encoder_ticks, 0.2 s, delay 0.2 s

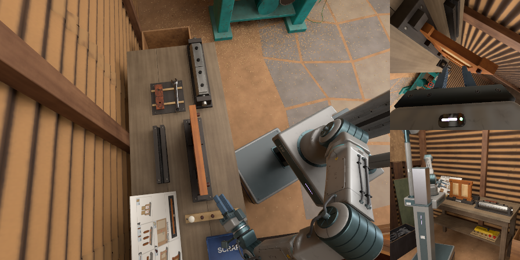R joints -27 52 -5 105 -63 79 33, 529 -19 207, 6 -95 -30, 57 -21 79, 34. Torso joints 608. Base. Camera 602 -89 1072, -14 -26 -96, -88 48 0
1746,2643,1994,3240,1330,2942,2420,34,608,0,0,2048

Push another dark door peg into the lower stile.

1793,2702,2057,3117,1398,2962,2196,34,608,0,0,2048
